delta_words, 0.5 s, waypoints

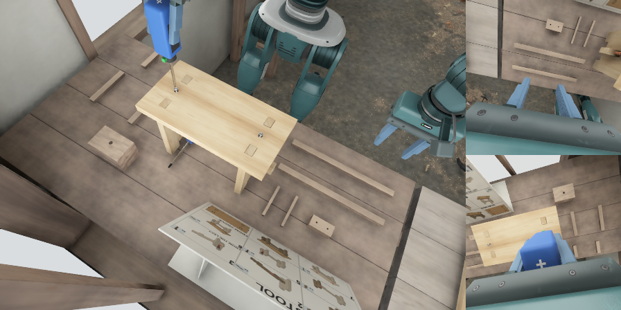R -113 364 448, -14 96 -23, -86 0 52, 42. L 365 479 276, 0 100 0, -86 0 52, 50. Base. Camera 750, 5 89 45, 100 -6 0

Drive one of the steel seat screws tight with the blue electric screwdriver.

R right 1 down 12 close 10 L right 0 B500500500
